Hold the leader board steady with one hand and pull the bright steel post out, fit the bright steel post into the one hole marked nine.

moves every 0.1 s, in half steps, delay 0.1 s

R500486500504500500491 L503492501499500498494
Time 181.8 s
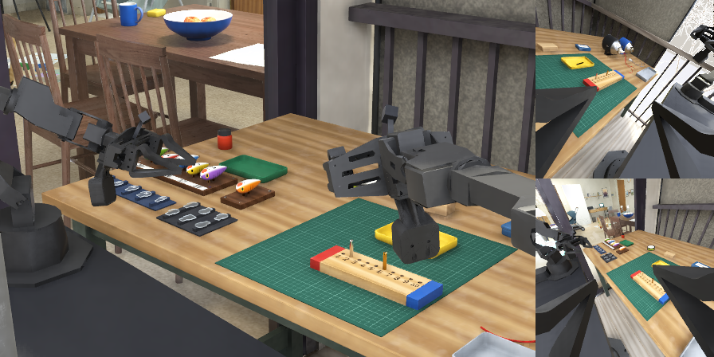C521 R527593507481532593595482526066 L465619578592525469472487405066

R501492511502500499500 L513496503503500501500
R504504525498500501483 L527502504505500504491
R508518546491502500500 L547508505507502510500
R513526565487502500475 L565512505510504515494
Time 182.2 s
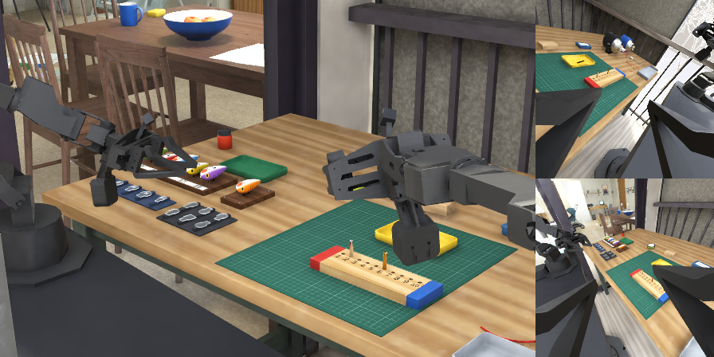C521 R527595508480534592594480527066 L466620578591528470472488405055

R513538583479502502500 L584516506512504519500
R513552596474502502487 L598520506515506524494
R514560607471504504500 L609524507515506526500
R515564613470504502491 L616526508516508528494
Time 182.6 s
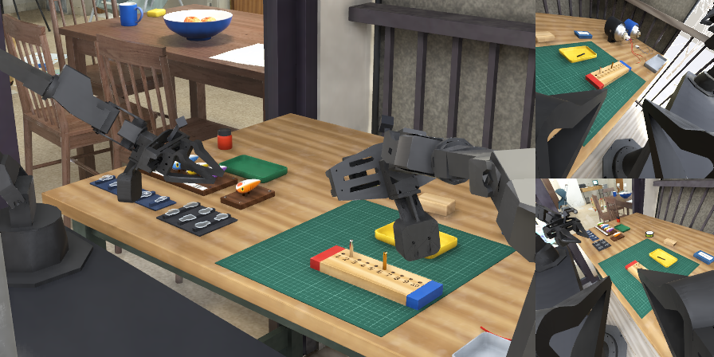C521 R529604521482547586594483529032 L479625579586541469471490405043

R517566617468502499500 L619526509519508528500
R517568617468500499492 L619526509521510528495
R519568616467500497500 L621528508523510527500
R518568614467500497485 L621530508523512527494
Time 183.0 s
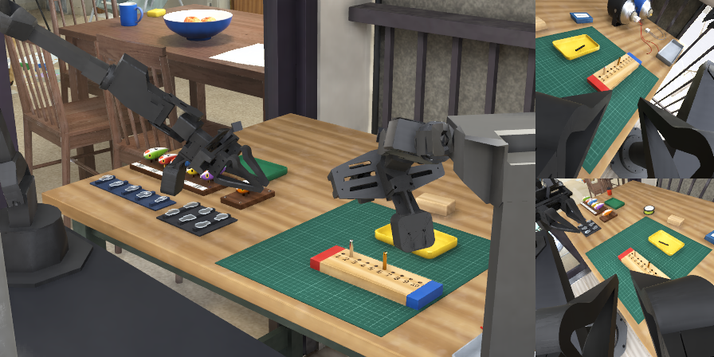C521 R531618539483564575594489531015 L497631580576558470470490405032

R517570613469500496500 L620532506523514527500
R514572607469500496500 L615532506523514527500
R514572598471500497500 L607534506522514525500
R512570586473500496500 L598532506521512523500
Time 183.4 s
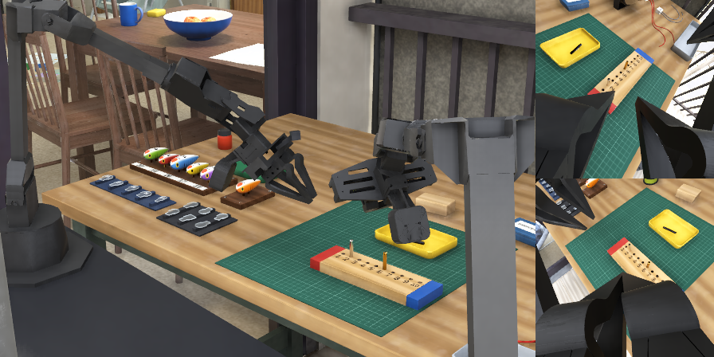C521 R534633556484578560594494533000 L516638581563573473467494406026

R511564571478500496500 L583532505519512519500
R509556556480500497500 L570528505515510517500
R506542542486500498500 L555522503511508512500
R506526533490500498500 L544514502508506507500
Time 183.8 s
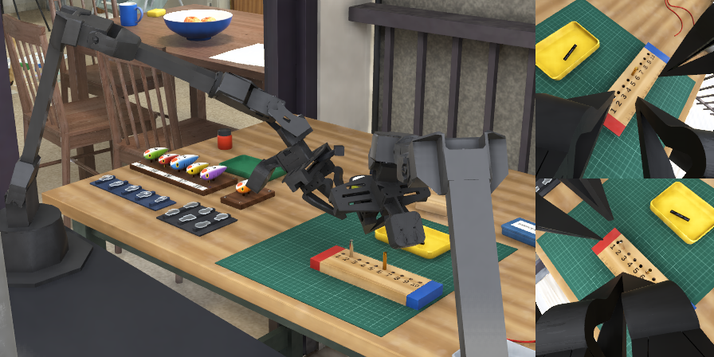C521 R535646567485587547594497534000 L528645582551583477463497407026

R506508524 L531502500506504504500
R505494518
L513486495
R505480509504502500500
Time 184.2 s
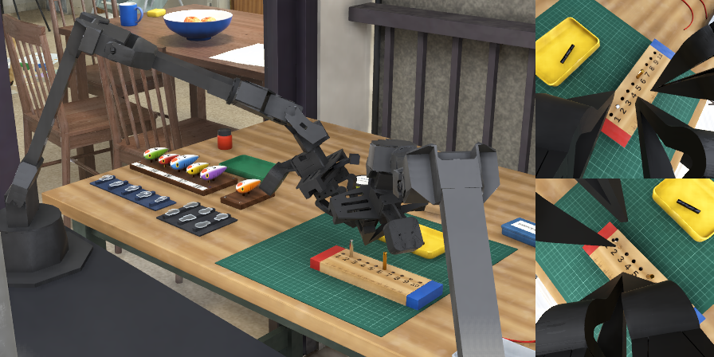C521 R535652569486589543594498534000 L531648582547586479461499408026

hold
hold
R503488514 L504494500499500498500
R500502522505498502500 L500510504500500500500
R499522525 L497526508
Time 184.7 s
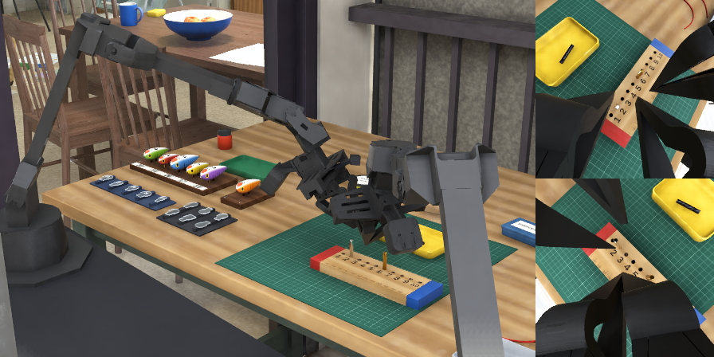C521 R535652570486589543594498534000 L532649582546586479461499408026

R500538522505498504500 L497538511501502502500
R500540518505498504500 L497542513499500503500
R502536513 L501540511499500503500
R504538503499500503500 L501532506501500502500
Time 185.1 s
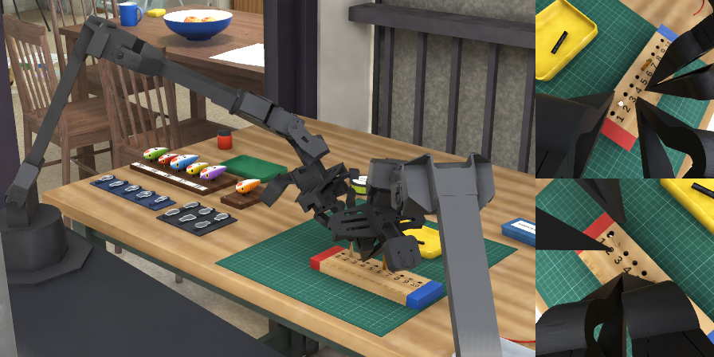C521 R535661571484589542593500536000 L530656583544587479460498409026

R503552489492500502500 L504524503
R503554485489500501500 L504512503
R503556483488500499500
L504496500499500498500
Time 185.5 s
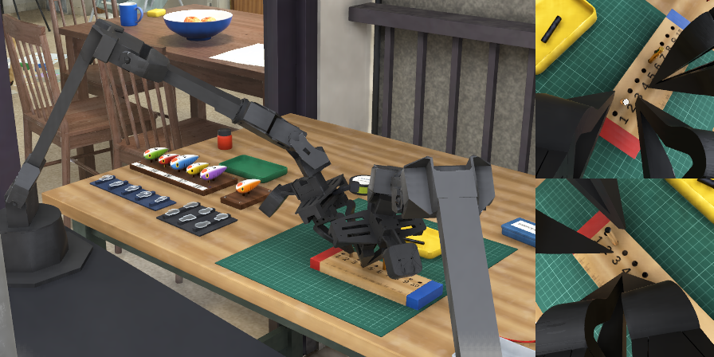C521 R535663572483589543593501536000 L530661584542588479459498409026

hold
L504492500499500498474
hold
hold
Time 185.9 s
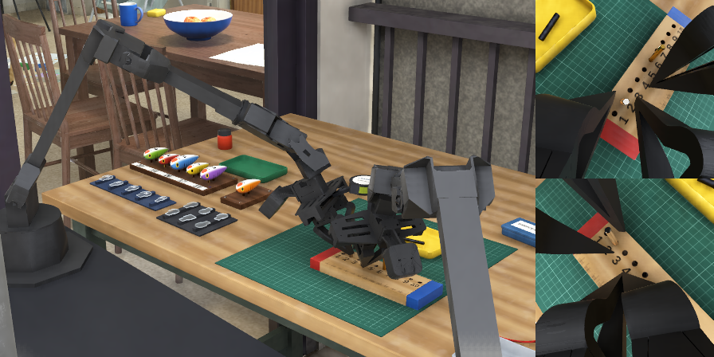C521 R535663572483589543593501536000 L530662584542588479460497409008

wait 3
L513460500500500491500
L521434501500500487500
L523424502
L521416502
L519410502
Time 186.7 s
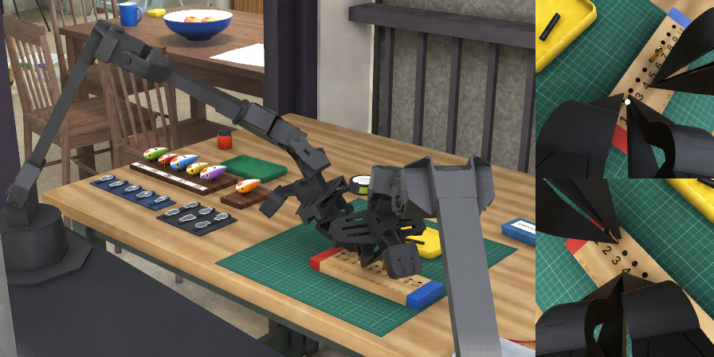C521 R535663572483589543593501536000 L530661584542588478460497409005

L516406501502498486500
L514400502
L509398500502500490500
L509402500
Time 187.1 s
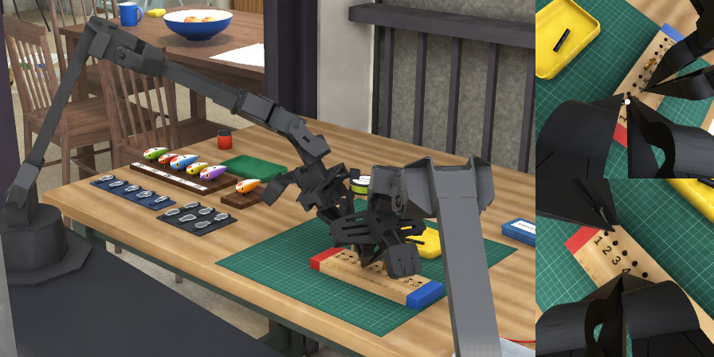C521 R535663572483589543593501536000 L531655584543588479460497408005

L510410497
L511426499
hold
hold
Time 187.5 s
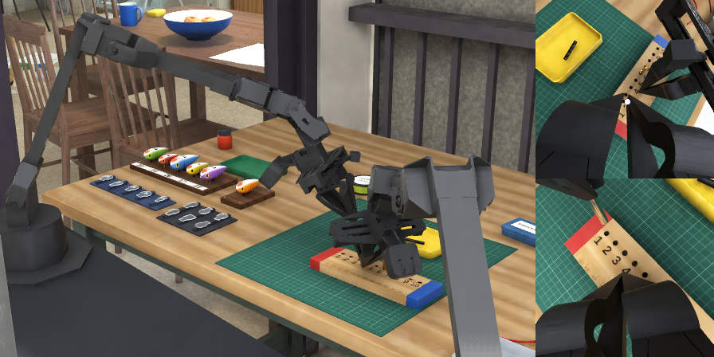C521 R535663572483589543593501536000 L531648584543588479460498408005

hold
R504510495497500499500 L517468489499502494500
R506466504504500500500 L528482479500504496500
R514434497509500500500 L539488467501508497500
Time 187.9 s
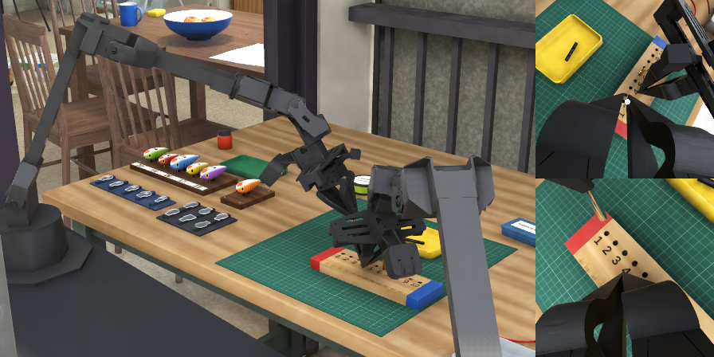C521 R535663572483589543593501536000 L531646584543588479460498408005

R530412485511502499500 L546496454499510498500
R557408457 L557488444499512498500
R582418436 L565484438500514496500
R596442419 L570484435500514496500
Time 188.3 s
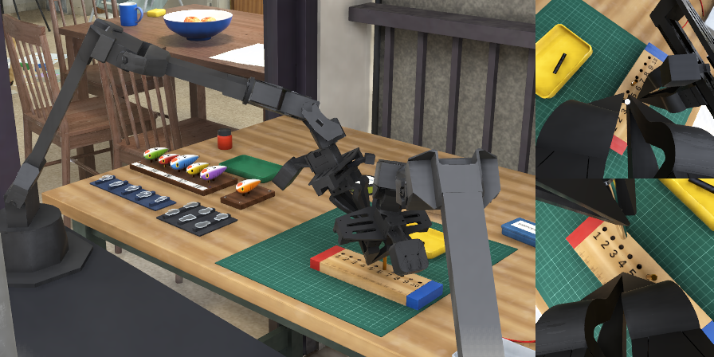C521 R538659568483589542593501536000 L537647578541588477456497410005

R598460416 L572484434500516496500
R578472433509506500500 L569488438501514497500
R552482453 L562496446501514497500
R522506473504502500500 L546506458500512496500
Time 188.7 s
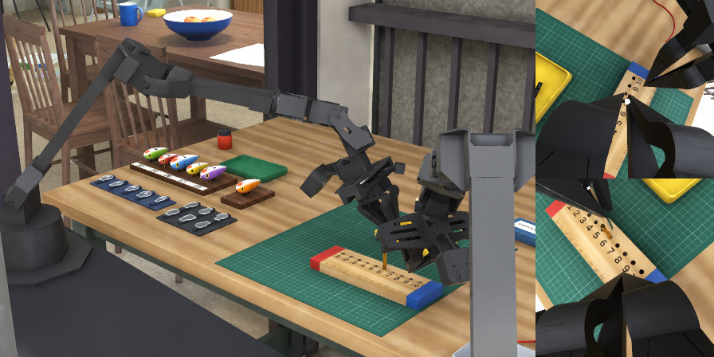C521 R551657555483589543593500536000 L546648569539588474449497414005

R506524486501500502500 L531516473500510496500
R500528491498500501500 L517518489500508496500
R500532491495502503500 L508516498
R501524493 L507504501498502496500
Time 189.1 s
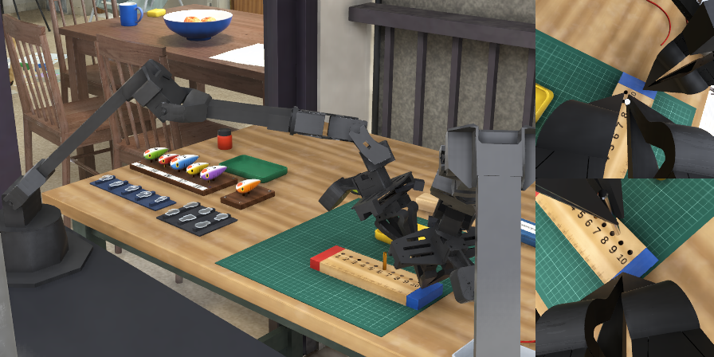C521 R555662550484589543594501535000 L552653563537589472444497418005

L505496502
L504492503499500498500
hold
hold
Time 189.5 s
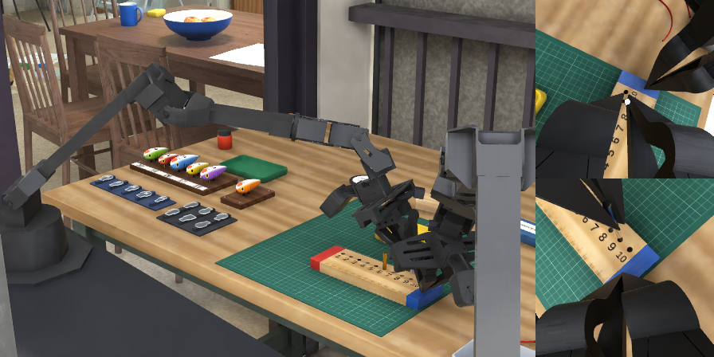C521 R555663550483589543594501534000 L553656563536589471443497418005

L506462499498500492500
L506446495499500489500
L505466497498500492500
L504486500500500496500
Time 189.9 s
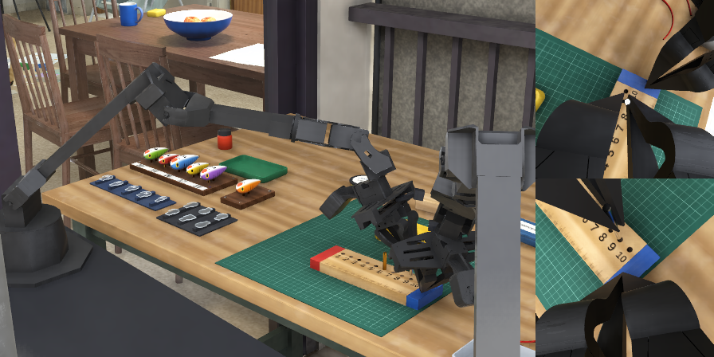C521 R555663550483589543594501534000 L552657563536589471443497418005

L504488500
hold
L504486500
hold
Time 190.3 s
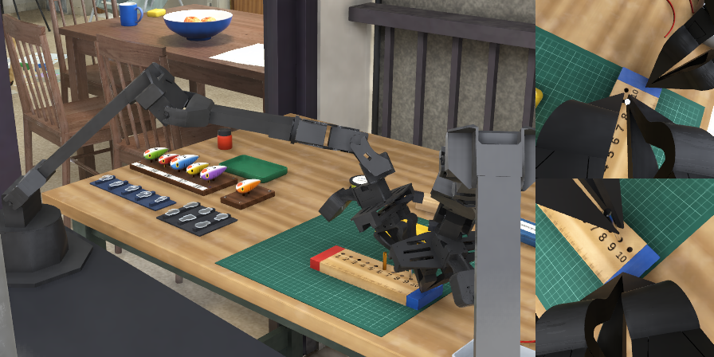C521 R555663550483589543594501534000 L552657563536589471443497418005

hold
L509478500
L511478499499500494500
L509482500
L507488501498500496500
L504494500499500498500
L503498501
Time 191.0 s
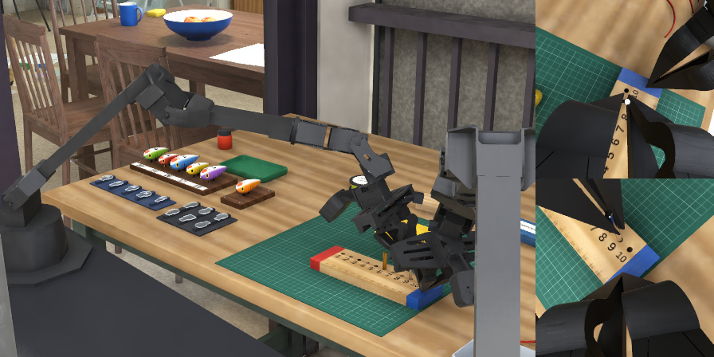C521 R555663550483589543594501534000 L552658563536589471443497418005

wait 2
L505496502
L505498502500500500500
L504500503
L504498503
